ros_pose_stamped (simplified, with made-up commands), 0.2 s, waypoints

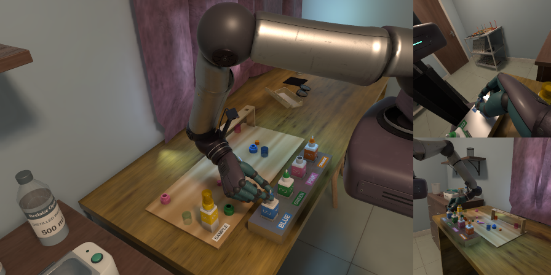R 309 109 107, -75 -34 -57, -41 91 0, 1, tips 16 35 125, 16 58 126, 7 44 65, -10 43 57, -21 41 52. Base. Camera 61 619 635, 53 -65 -54, -81 -58 -9
pose: {position: {x: 0.3089, y: 0.1091, z: 0.1071}, orientation: {x: 0.185, y: -0.867, z: 0.099, w: 0.453}}
gripper: {position: 0.0012}
thumb: {thumb_x: 0.0163, thumb_y: 0.0350, thumb_z: 0.1248}
index: {index_x: 0.0157, index_y: 0.0581, index_z: 0.1263}
middle: {middle_x: 0.0066, middle_y: 0.0444, middle_z: 0.0650}
ring: {ring_x: -0.0098, ring_y: 0.0426, ring_z: 0.0572}
little: {little_x: -0.0214, little_y: 0.0410, little_z: 0.0521}
base: {forward: 0.0000, left: 0.0000, turn_left: 0.000}

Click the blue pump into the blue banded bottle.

pose: {position: {x: 0.3111, y: 0.1082, z: 0.1233}, orientation: {x: 0.181, y: -0.870, z: 0.097, w: 0.448}}
gripper: {position: 0.0068}
thumb: {thumb_x: 0.0163, thumb_y: 0.0300, thumb_z: 0.1248}
index: {index_x: 0.0147, index_y: 0.0632, index_z: 0.1263}
middle: {middle_x: 0.0066, middle_y: 0.0443, middle_z: 0.0645}
ring: {ring_x: -0.0099, ring_y: 0.0427, ring_z: 0.0571}
little: {little_x: -0.0214, little_y: 0.0416, little_z: 0.0519}
